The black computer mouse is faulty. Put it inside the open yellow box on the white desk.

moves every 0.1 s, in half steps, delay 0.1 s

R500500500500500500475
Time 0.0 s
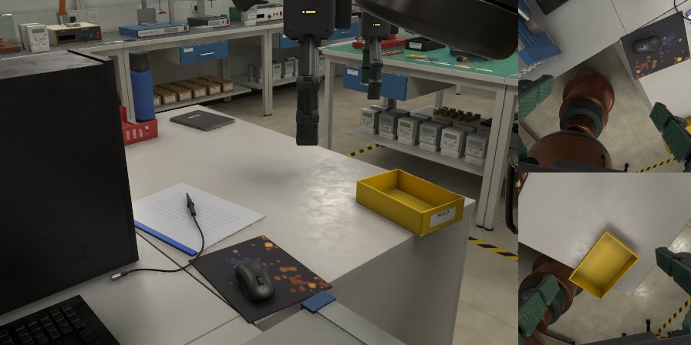C523 R559573540500600500508500600138e643477533 L514554416500600500507500600138e530501332

R488506489500504500500
R469516474500512500500
R443532453500522500500
R421546434500530500500
R418548431500532500500
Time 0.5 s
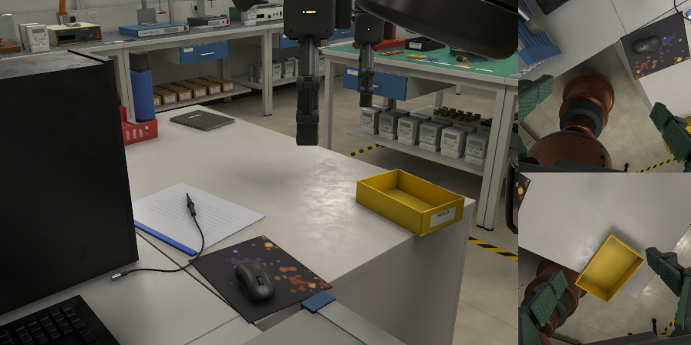C523 R554576536500600500514500599114e640480536 L514554416500600500507500600138e530501332

R432540442500528502500
R449528457500524502500e452702587
R458522467500520502500e454702569 L502498499
R461520466500516502500e448676547
R459522465500516502500e441638525
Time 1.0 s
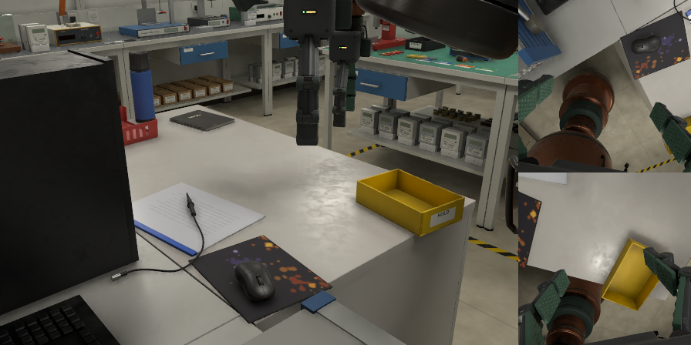C523 R543582527501600500530500595113e628511552 L514554416500600500508500600138e530501332

R445532448500522500500
R429544427500530500500
R415554410500536500500
R407560399502540500500e369590471
R406560393502542500500e372572461
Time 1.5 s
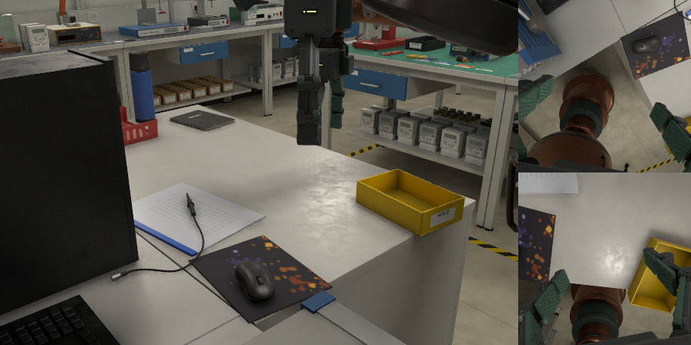C523 R532589517500600500545500589113e612537555 L514554416500600500508500600138e530500332

R412560388501542502500e377554454
R417560385500542502500e387544450
R420560386500542502500
R423562385500542502500
R428562382500542502500
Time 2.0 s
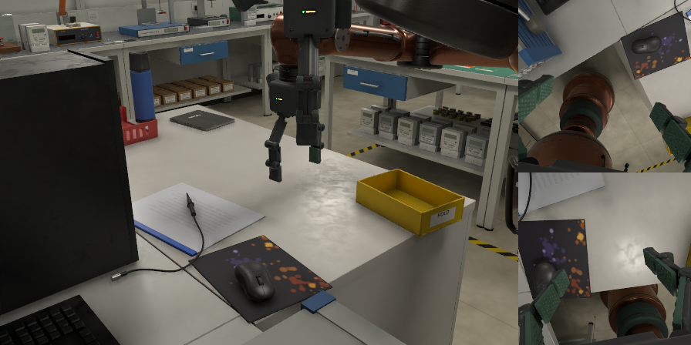C523 R515601496501600500568499573113e587549546 L514554416500600500507500600138e530501332

R431562378500542502500
R435562375500542502500
R439560376500542502500
R443560377499542504500
R449554389499534504500
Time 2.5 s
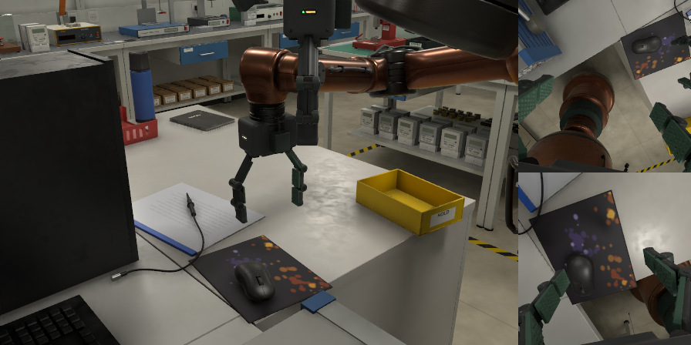C523 R500614471501600501587498549113e568561530 L514554416500600500508500600138e530501332

R457546405499526504500
R472532436
hold
hold
hold
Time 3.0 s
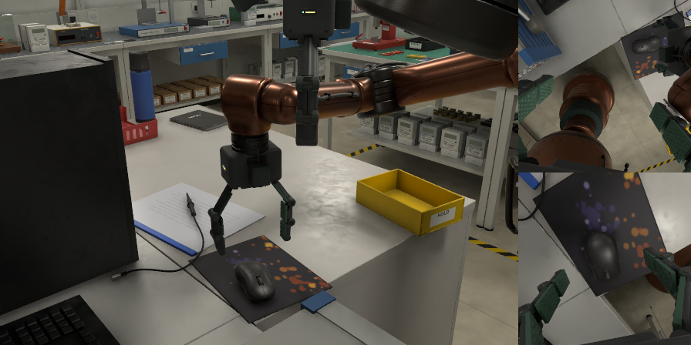C523 R493621456500600501593499536113e558568516 L514554416500600500508500600138e530501332

hold
hold
R499522498
R497544497500502500500
R497568497
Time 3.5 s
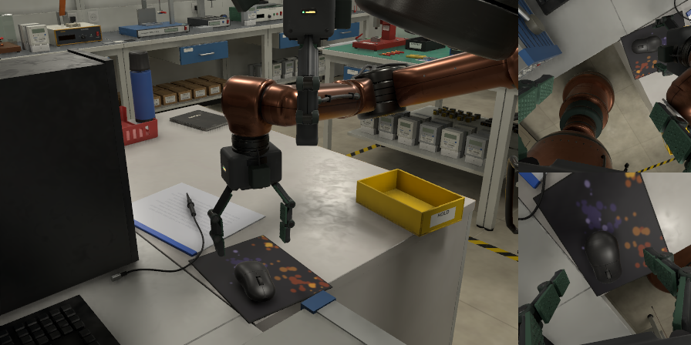C523 R493622456500600500593500536113e559568516 L514554416500600500507500600138e530501332

R497578497500502500460
R499572498500500500460
R500560500500500500460e507520496
R499538498500500500460
R500520500500500500460
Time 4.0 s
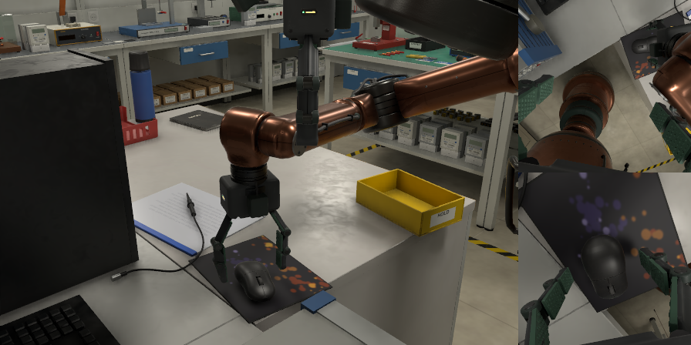C523 R492635455500600500593500536098e560574514 L514554416500600500508500600138e530501332

R500506500500500502463
hold
R502500500
R500500500500500500500
hold
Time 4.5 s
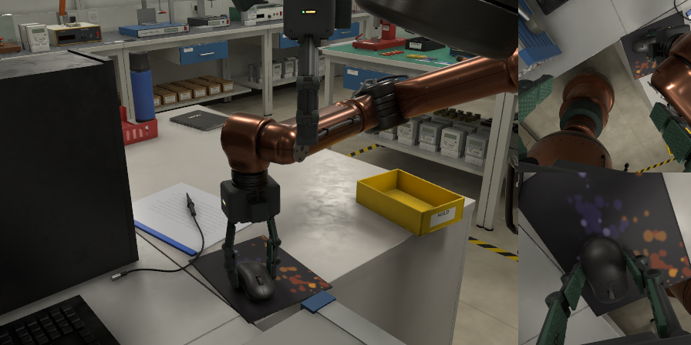C523 R492637455500600500593500536062e560575514 L514554416500600500508500600138e530501332

hold
R500500498500500500494
Re507524489
Re513546479
Re518566467
Re520572462
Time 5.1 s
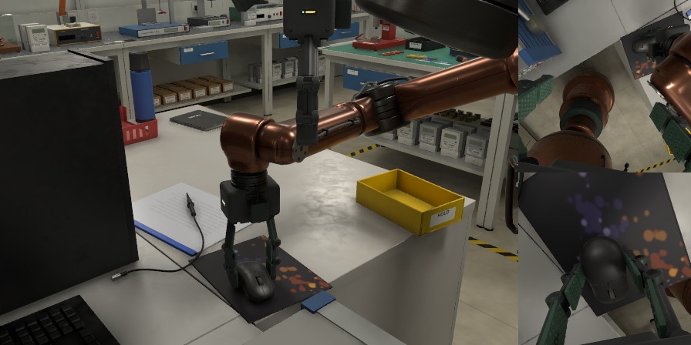C523 R492637455500600500593500536062e561577513 L514554416500600500508500600138e530501332

R501484502
R501456502e494494499
R507420506500504500500e482438533
R519390515500510500500e480396559
R543384535500516500500e502402577
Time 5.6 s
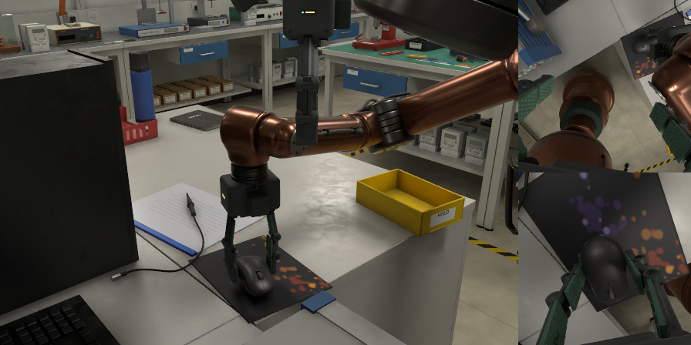C523 R493632455500600500594500535062e562582510 L514554416500600500508500600138e530501332

R572398559500524498500e534426588
R598426579499530498500
R614458591499532498500
R621480597499534498500
R624494600501532496500
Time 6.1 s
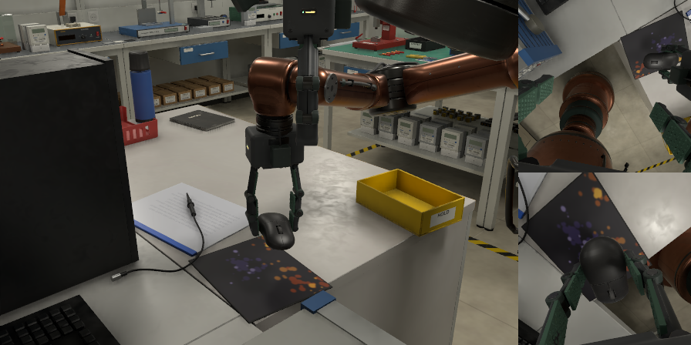C523 R503615464499600500597501523062e569569527 L514554416500600500508500600138e530501332

R626500600501534496500
R628502601501534496500
R628504601500534498500
R628504601500534498500
R626504600500532498500
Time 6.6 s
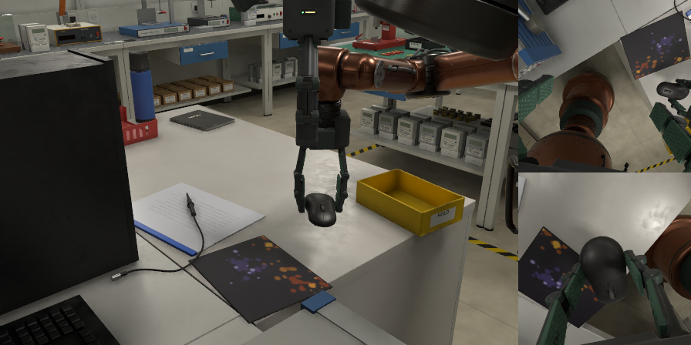C523 R529614485499600500600501499062e594565545 L514554416500600500507500600138e530501332

R626504602500532498500
R616502592500530498500
R597502577500526498500
R580500560500520498500
R566500551502518499500e578404502 Le500502500
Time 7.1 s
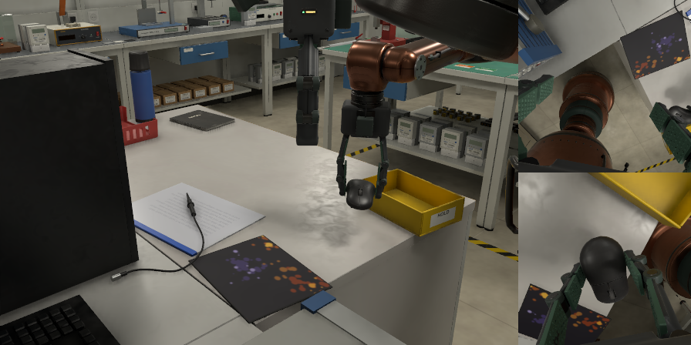C523 R552615504499600499598501478062e625545556 L514554416500600500508500600138e530501332

R562500548502516499500e575436495
R562500548500516498500e583488495
R564502550500516498500e594532494 Le502492500
R565500553500516498500e601550491
R571502556502518499500e600526485 Le500502500
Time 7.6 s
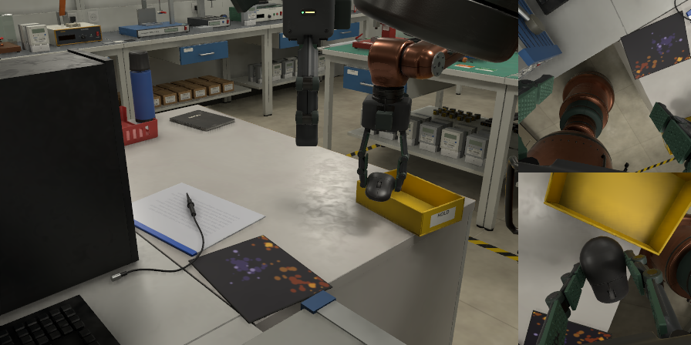C523 R564615513499600499594500467062e642536556 L514553416500600500507500600138e530501332

R574502561502520499500e601494481 Le500504502
R575502563502520499500e600474477
R579500564502518499500
R580500562502516499500
R567500553
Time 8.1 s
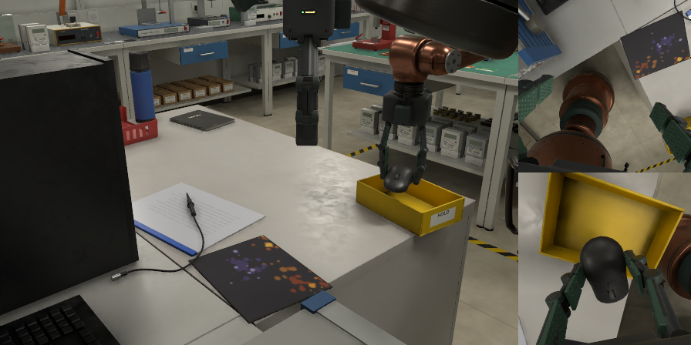C523 R577616524499600499590500456062e663538552 L514554416500600500508500600138e530501332

hold
R522500518
R507500506500502498500
hold
hold
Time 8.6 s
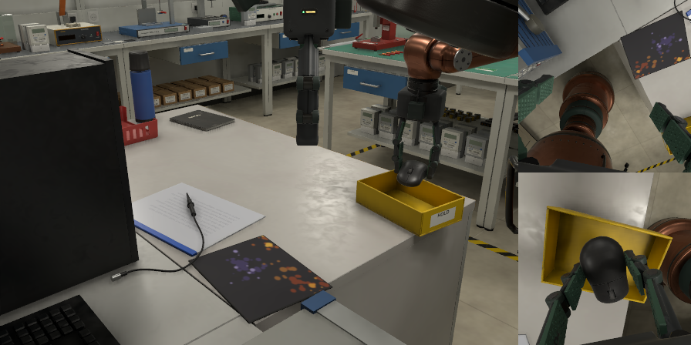C523 R586616531500600500588500452062e674541548 L514554416500600500507500600138e530501332

hold
R500518498
R500540498
R500566498
R499582498
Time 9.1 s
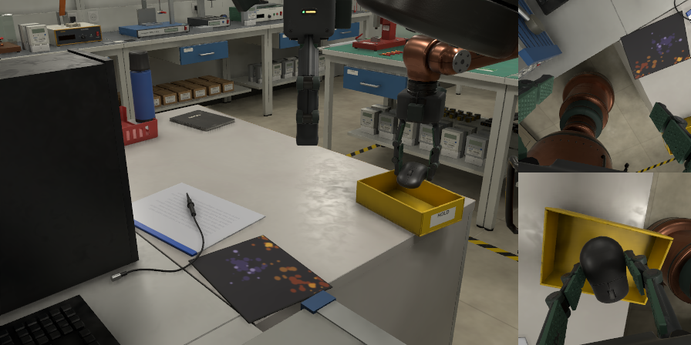C523 R586618531501600500587499451062e673542548 L514554416500600500508500600138e530501332

R500584498
R500578498
R500560500
R500544498
R500526500
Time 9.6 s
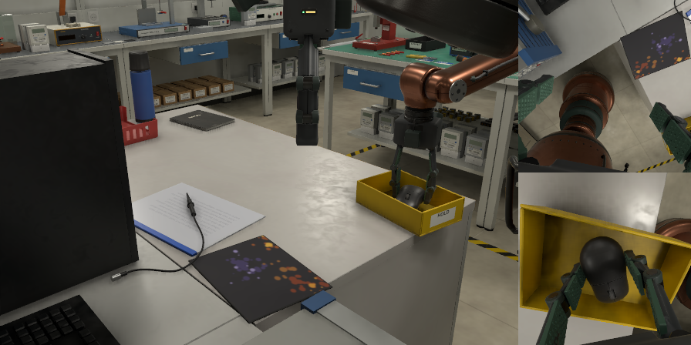C523 R586634531501600500587499451062e670544549 L514554416500600500508500600138e530501332

hold
hold
hold
hold
R500500498500500500513
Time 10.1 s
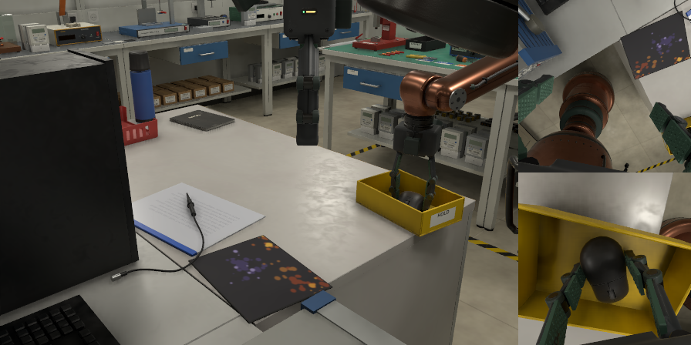C523 R586637531500600500587500451062e670545549 L514554416500600500507500600138e530501332

hold
R500498498
R500492500
R500472500
R500450500e513480499
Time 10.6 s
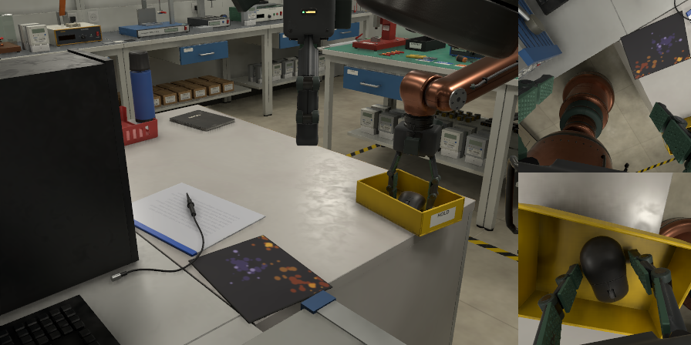C523 R586636531500600500587500451075e670545549 L514554416500600500507500600138e530501332

R500420500
R502400499
R503406497
R505426497e511460498
R505446497e495408503
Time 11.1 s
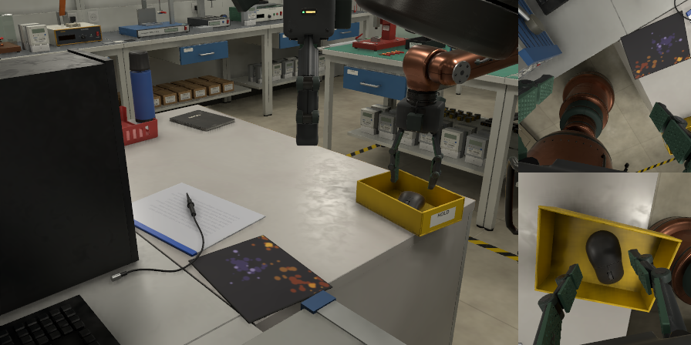C523 R586621531500600500587500451075e673542548 L514554416500600500508500600138e530501332

R503456497e483376504
R501462494e479382501
R500474492e482422500
R499486496
R499494498
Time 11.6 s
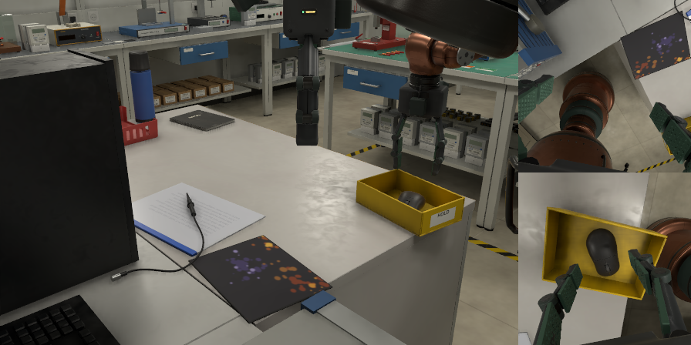C523 R586613530500600500587500451075e671525548 L514554416500600500507500600138e530501332

hold
hold
hold
hold
R484482508500500500525e495518505
R465464518e483536510
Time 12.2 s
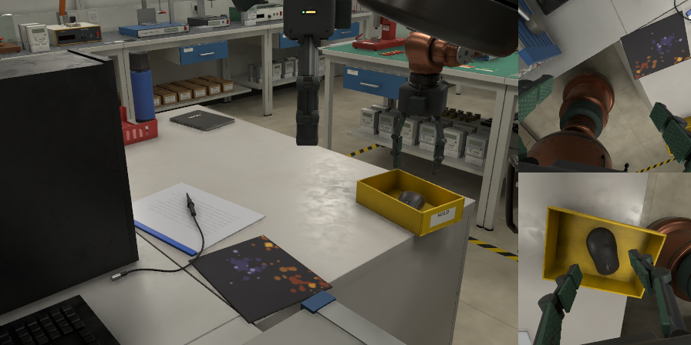C523 R586613530500600500587500451075e671523548 L514554416500600500508500600138e530500332

R443440530e467554517
R430428535e454560522
R432428533e443550521
R442438527
R463458518
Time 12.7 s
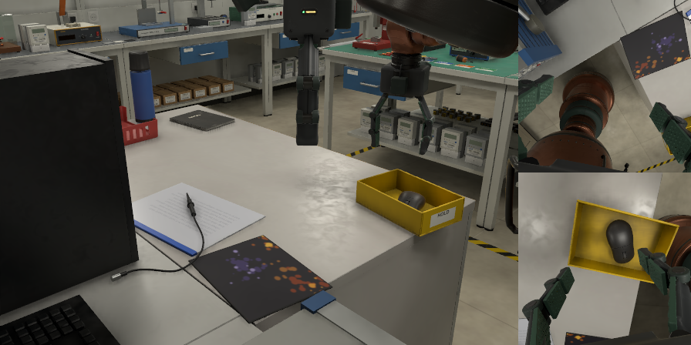C523 R577603535500600500587500451100e665532551 L514554416500600500508500600138e530501332

hold
hold
hold
R498498500
hold
hold
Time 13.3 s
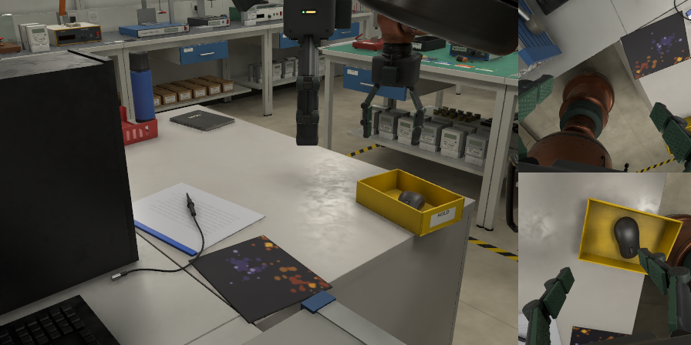C523 R572598538501600500587499451100e660532553 L514554416500600500508500600138e530500332

hold
hold
hold
hold
hold
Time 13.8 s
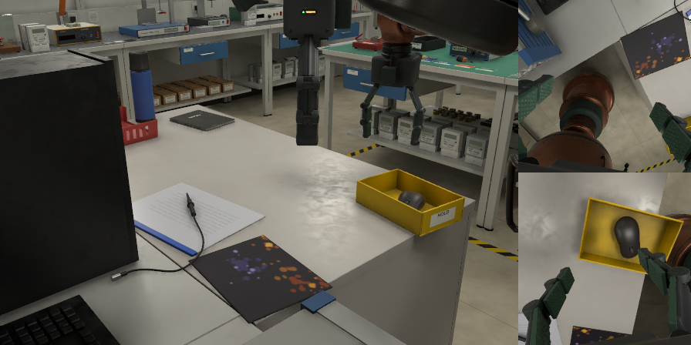C523 R572598538500600500587500451100e660532553 L514554416500600500507500600138e530500332

hold
hold
hold
hold
hold
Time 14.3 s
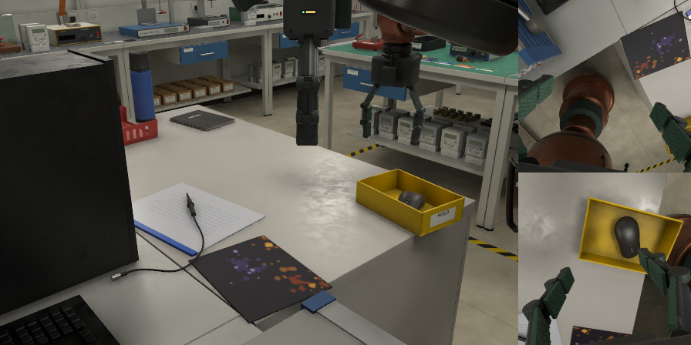C523 R572598538500600500587500451100e660532553 L514554416500600500507500600138e530500332

done
